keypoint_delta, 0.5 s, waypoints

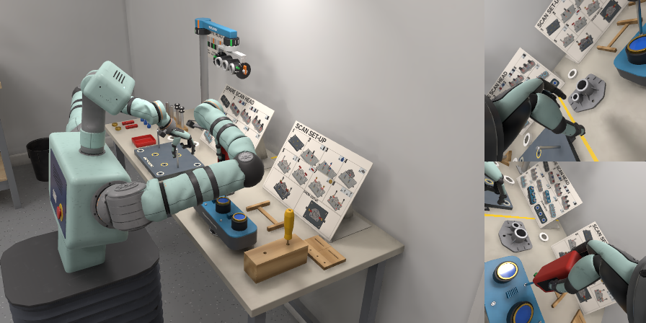R -49 685 1393, 0 100 -1, 57 1 82, 36, tips 13 13 105, 16 61 106, 2 62 106. L -214 777 1580, -1 100 0, -91 -1 -42, 40, tips 13 -3 105, 13 -75 105, 6 -37 62. Base. Camera 1746, 1 46 89, 100 -1 0

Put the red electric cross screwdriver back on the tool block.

R500492500508500511488500488t504527493i500484496m500491498 L499500500505499501497499498t500499500i500500500m500500500
